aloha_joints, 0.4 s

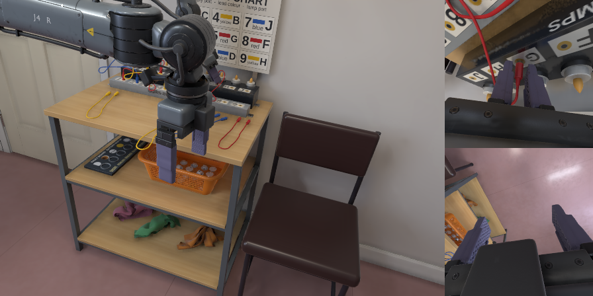R joints 19 -5 -16 71 2 -91 15, 524 -105 233, 0 0 -100, 0 -100 0, 94. L joints -2 69 -75 70 10 -23 132, 196 658 95, 31 39 -86, -79 61 -1, 20. Torso joints 695. Base. Camera 779 -523 564, -34 78 -52, 89 45 9
[-0.029, 1.196, -1.313, 1.224, 0.176, -0.405, 2.309, 0.21, 0.327, -0.094, -0.275, 1.243, 0.032, -1.583, 0.258, 1.00, 0.695, 0.000, 0.000, 0.000]

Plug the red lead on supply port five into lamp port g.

[-0.028, 1.193, -1.313, 1.220, 0.176, -0.404, 2.309, 0.00, 0.327, -0.094, -0.275, 1.242, 0.031, -1.582, 0.258, 1.00, 0.695, 0.000, 0.000, 0.000]
